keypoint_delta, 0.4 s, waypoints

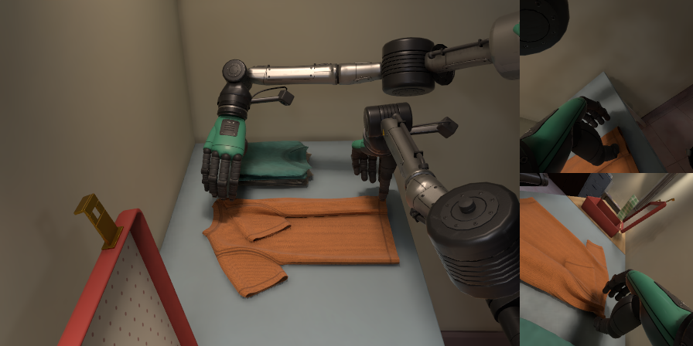R -85 580 888, -13 98 -12, -10 -13 -99, 45, tips 15 17 125, 21 77 125, 4 77 125, -13 78 122, -28 79 110. L 206 581 876, 1 100 1, -6 1 -100, 45, tips 15 -17 124, 21 -77 125, 4 -77 125, -12 -78 122, -28 -80 110. Base. Camera 630, -3 53 85, 100 5 0

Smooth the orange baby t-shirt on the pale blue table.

R501484478504499511506502502t500500500i500500500m500500500r500500500l500500500 L499484486500500495501500504t500500500i500500500m500500500r500500500l500501500 B500500500
